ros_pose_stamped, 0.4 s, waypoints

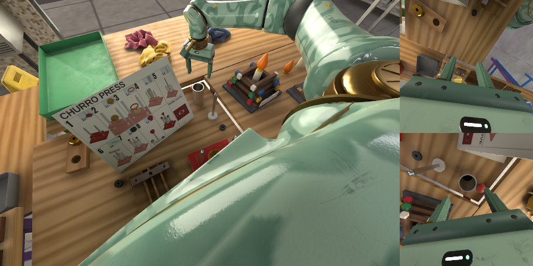R 514 -370 178, -1 0 -100, 86 51 -1, 79. L 399 290 354, -1 0 -100, -100 -1 1, 47. Base. Head -39 62. Camera 106 -41 613, 36 -29 -88, -63 -78 0
right_pose: {position: {x: 0.5145, y: -0.3698, z: 0.1778}, orientation: {x: -0.495, y: -0.869, z: 0.004, w: 0.003}}
right_gripper: {position: 0.0790}
left_pose: {position: {x: 0.3992, y: 0.2899, z: 0.3544}, orientation: {x: 0.710, y: -0.704, z: -0.004, w: 0.003}}
left_gripper: {position: 0.0465}
base: {forward: 0.0000, left: 0.0000, turn_left: 0.000}
head: {pan: -0.683, tilt: 1.084}

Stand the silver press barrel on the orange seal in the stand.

right_pose: {position: {x: 0.5170, y: -0.3670, z: 0.1156}, orientation: {x: -0.492, y: -0.871, z: 0.005, w: -0.001}}
left_pose: {position: {x: 0.3990, y: 0.2900, z: 0.3543}, orientation: {x: 0.710, y: -0.704, z: -0.004, w: 0.003}}
base: {forward: 0.0002, left: -0.0001, turn_left: 0.001}
